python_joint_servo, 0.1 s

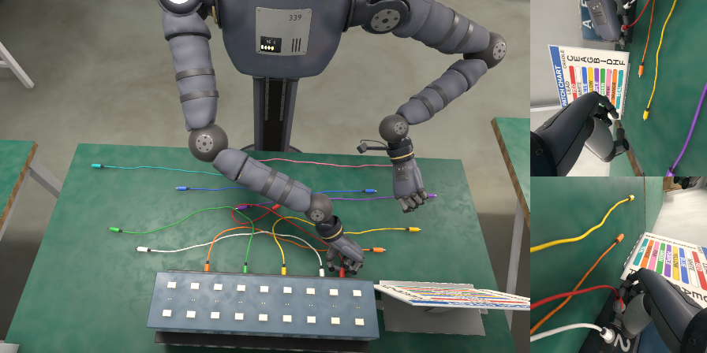R joints 52 -6 -88 58 21 -35 -17, 575 183 835, 66 -11 -74, 3 99 -12, 2, tips 19 35 106, 19 58 107, 7 45 62, -10 43 56, -22 42 51. L joints -7 70 -38 132 -15 -73 40, 386 389 909, 20 66 -72, -96 28 0, 9, tips 18 -30 106, 17 -65 108, 7 -43 74, -10 -41 66, -21 -39 60. Torso joints 786. Base. Camera 791 -37 1760, -49 1 -87, -2 100 2
right.servo_j([0.913, -0.106, -1.532, 1.017, 0.367, -0.612, -0.294])
right.gripper.move(0.002)
right.move_thumb(0.019, 0.035, 0.106)
right.move_index(0.019, 0.058, 0.107)
right.move_middle(0.007, 0.045, 0.062)
right.move_ring(-0.010, 0.043, 0.056)
right.move_little(-0.022, 0.042, 0.051)
left.servo_j([-0.128, 1.221, -0.667, 2.298, -0.255, -1.280, 0.706])
left.gripper.move(0.009)
left.move_thumb(0.018, -0.030, 0.106)
left.move_index(0.017, -0.065, 0.108)
left.move_middle(0.007, -0.043, 0.074)
left.move_ring(-0.010, -0.041, 0.066)
left.move_little(-0.021, -0.039, 0.060)
torso.move(0.786)
base.move(0.000, 0.000, 0.000)

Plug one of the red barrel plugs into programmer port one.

right.servo_j([0.916, -0.105, -1.531, 1.009, 0.370, -0.608, -0.297])
right.gripper.move(0.000)
right.move_thumb(0.020, 0.055, 0.093)
right.move_index(0.022, 0.039, 0.094)
right.move_ring(-0.010, 0.044, 0.055)
right.move_little(-0.022, 0.042, 0.050)
left.servo_j([-0.126, 1.218, -0.667, 2.296, -0.254, -1.280, 0.702])
left.move_thumb(0.019, -0.030, 0.107)
left.move_index(0.017, -0.064, 0.108)
